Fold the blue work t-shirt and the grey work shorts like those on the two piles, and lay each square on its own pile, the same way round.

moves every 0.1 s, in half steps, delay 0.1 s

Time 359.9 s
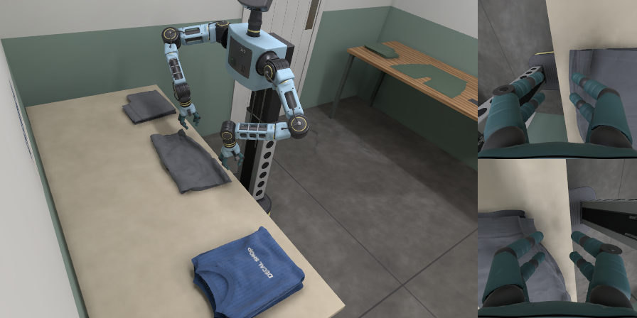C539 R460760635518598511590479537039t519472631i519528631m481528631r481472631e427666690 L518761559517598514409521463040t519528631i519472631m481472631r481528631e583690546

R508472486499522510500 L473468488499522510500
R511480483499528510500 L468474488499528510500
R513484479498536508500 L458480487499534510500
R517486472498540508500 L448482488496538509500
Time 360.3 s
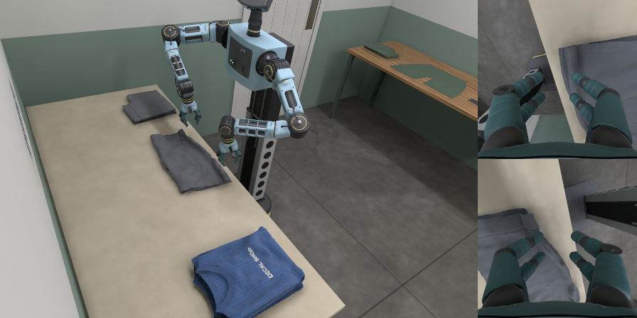C539 R461756632514599509595484527039t519472631i519528631m481528631r481472631e427665689 L513756557513598512405516473040t519528631i519472631m481472631r481528631e582690544

R520488466498542508500e504496470 L437484489496540509500
R526490460499540510500 L428486490496542509500
R529490457497542511500 L421488489496542509500
R529490454497542511500t500499500i500501500m500501500r500499500 L415488490496542509500t500501500i500499500m500499500r500501500
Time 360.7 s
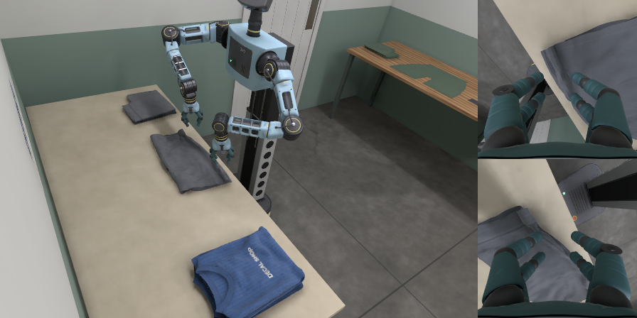C539 R464754626510599505599490502039t519472631i519528631m481528631r481472631e428664683 L502753555510599507401510498040t519528631i519472631m481472631r481528631e572695544

R530492451496542509500 L414488493494542510500
R531494449498542508500 L411488497495542512500
R531494449498542508500 L412490498495542512500
R532496450498542508500 L416492501497542511500
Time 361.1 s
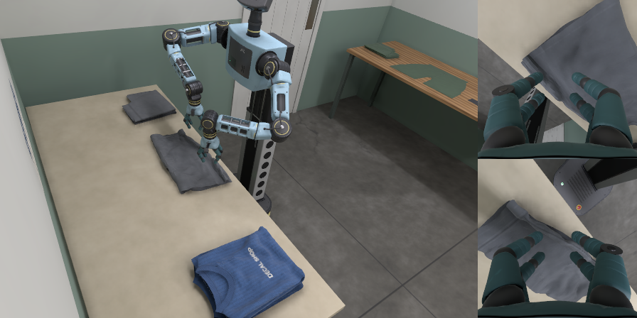C539 R469753618506600502598495479041t519471631i519529631m481529631r481471631e431666675 L488752553506600503402505521041t519529631i519471631m481471631r481529631e560698545

R531496453496542509500 L422494504496542509500
R529496454498540508500 L429496508496540509500
R527498458498538505500 L435498511497538506500
R525502459497536504500 L439500513498536505500
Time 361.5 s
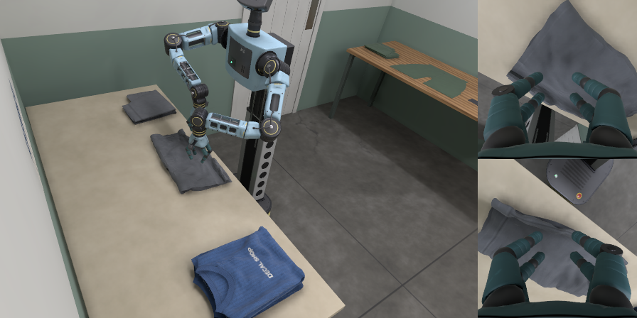C539 R473752609501600501590500457041t519471631i519529631m481529631r481471631e435668667 L475751553502600500410501543042t519529631i519471631m481471631r481529631e549699546

R523504460498534501500 L441504517499536503500
R523508462498534501500e525512466 L442506519499534503500
R523510462500534500500e526512465 L443510520498534501500e442504523
R523512462498534501500 L444514522498534501500
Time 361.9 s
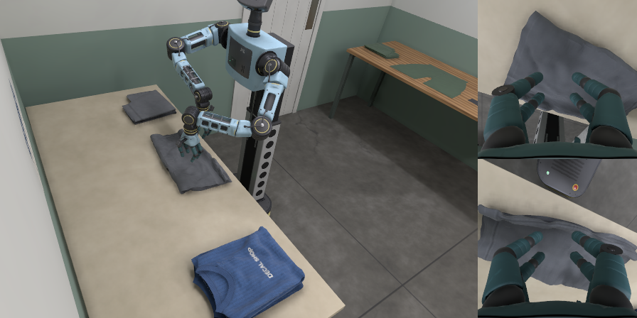C539 R477753603500600500580500440041t519471631i519529631m481529631r481471631e439671661 L465752555500600500420500560042t519529631i519471631m481471631r481529631e540698548

R523516462498532501500 L446518526500534500500
R524518464497532499500 L446520526501532502500
R524520464497534499500 L448522529501532502500
R521522463497534499500 L448524531499532503500
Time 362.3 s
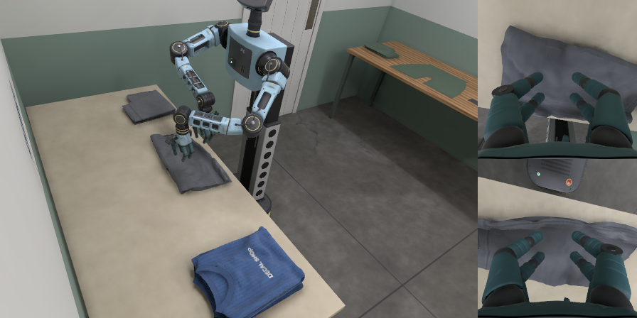C539 R481756596500600500567500426041t519471631i519529631m481529631r481471631e444674656 L456755559501600500433500574042t519529631i519471631m481471631r481529631e531699552

R521524463500534500500 L450526534498534501500
R520526466500532500500 L453528535498534501500
R518524471500528500500 L460524531498528501500
R513518479498522501500 L470520528501522502500
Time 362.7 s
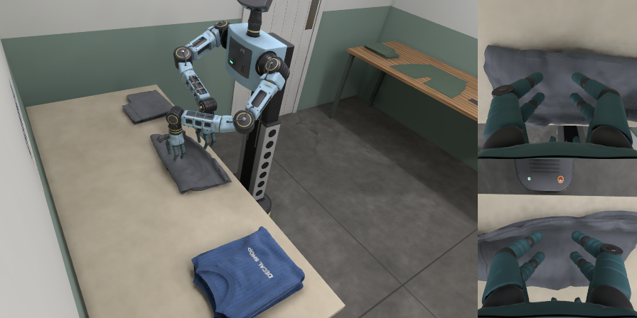C539 R484760590500600501552501415041t519471631i519529631m481529631r481471631e450678651 L448760564501600500448501585042t519529631i519471631m481471631r481529631e523698557

R509510488498514501500 L482512517501514502500
L492506511
hold
hold
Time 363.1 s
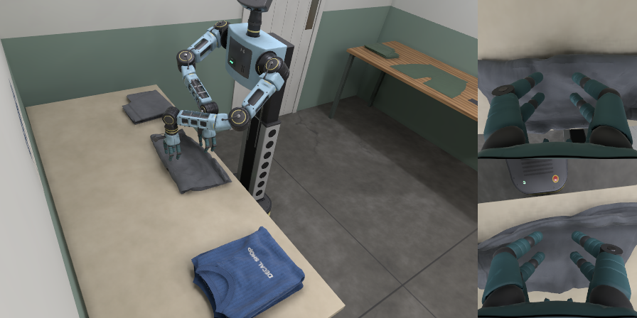C539 R485762587500600500545500411041t519471631i519529631m481529631r481471631e452679650 L444762566500600500455500589042t519529631i519471631m481471631r481529631e520697559

hold
R498506501 L499506503
R495512498 L499514503
R492522498 L500524504
R490530499 L500532504
